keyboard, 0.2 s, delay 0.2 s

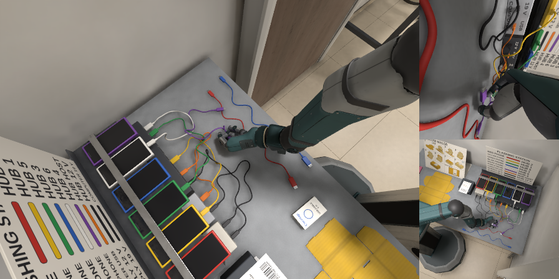R 21 705 257, -42 60 68, -85 0 -53, 13, tips 15 27 124, 15 67 125, 6 43 74. Base. Camera 719, -5 95 31, 100 5 0

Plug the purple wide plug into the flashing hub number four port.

> d1 s3
